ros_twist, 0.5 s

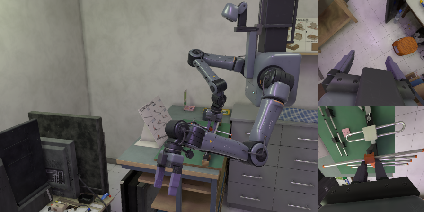R 281 -102 175, 18 -5 -98, -95 25 -19, 25. L 524 623 243, 20 43 -88, 53 -81 -27, 94. Base. Camera 473 1399 769, 8 -96 -28, -100 -8 -2

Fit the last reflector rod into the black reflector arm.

right_twist: {linear: {x: -0.002, y: 0.002, z: -0.004}, angular: {x: -0.01, y: -0.01, z: 0.01}}
right_gripper: {position: 0.000}
left_twist: {linear: {x: 0.000, y: 0.000, z: 0.000}, angular: {x: 0.00, y: 0.00, z: 0.00}}
left_gripper: {position: 0.094}
cmd_vel: {linear: {x: 0.000, y: 0.000}, angular: {z: 0.000}}
